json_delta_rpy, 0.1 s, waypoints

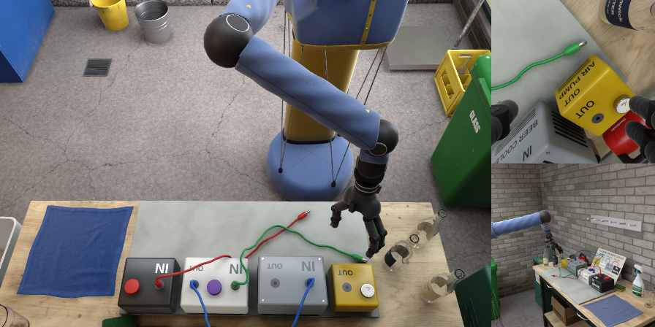R 895 -77 190, 39 -4 -92, 73 62 28, 119, tips 0 -72 177, 15 70 178, -15 70 179. Base. Camera 1317 -385 1283, -53 -1 -85, 2 100 -2

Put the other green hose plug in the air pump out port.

{"arm": {"position": {"x": -12.2, "y": 4.5, "z": -3.4}, "rotation": {"roll": 2.1, "pitch": 2.5, "yaw": -4.5}, "grip": 0.84, "thumb": {"thumb_x": 0.0, "thumb_y": -4.1, "thumb_z": -0.2}, "index": {"index_x": 0.0, "index_y": 3.9, "index_z": -0.3}, "middle": {"middle_x": 0.0, "middle_y": 4.4, "middle_z": -0.3}}, "base": {"forward": 0.0, "left": -0.1, "turn_left": -0.1}}
